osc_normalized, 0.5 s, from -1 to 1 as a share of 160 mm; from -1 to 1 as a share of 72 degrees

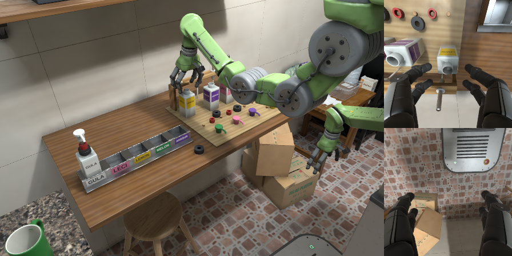R 251 -188 713, 0 0 -100, 0 100 0, 126, tips 18 -74 147, 18 74 147, -18 74 147, -18 -74 147. L 657 260 1061, 21 1 -98, -7 100 0, 64, tips 18 40 147, 18 -40 147, -18 -40 147, -18 40 147. Base. Camera -244 773 1584, 70 -41 -58, -53 -85 -3

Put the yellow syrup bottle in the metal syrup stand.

[0.000, 0.000, 0.000, 0.000, 0.000, 0.000, -1.00, 0.000, 0.000, 0.000, 0.000, 0.000, 0.000, 0.000, 0.000, 0.000, 0.000, 0.000, 0.000, 0.008, -0.008, -0.186, 0.000, 0.000, 0.000, -0.01, 0.000, 0.000, 0.000, 0.000, 0.000, 0.000, 0.000, 0.000, 0.000, 0.000, 0.000, 0.000, 0.000, 0.000, 0.000]
